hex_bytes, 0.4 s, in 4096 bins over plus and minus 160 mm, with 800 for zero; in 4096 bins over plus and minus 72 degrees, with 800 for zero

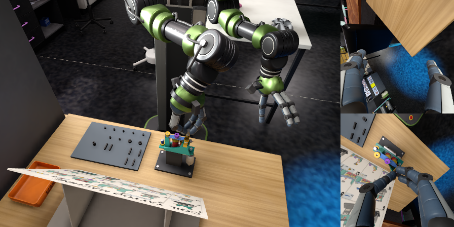R 52 480 403, 6 100 2, 89 -6 46, 0, tips 0 -10 145, 12 6 145, -12 9 146. L 343 525 480, 20 72 -66, -21 70 69, 126, tips 0 75 145, 12 -74 147, -12 -74 147. Base. Camera 1533, 1 72 69, 100 -1 0

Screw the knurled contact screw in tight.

8087FC7EE7FD7EA97CF7F80078882680083C80D800858816800800800800800800000800800800800800800800800800800800800
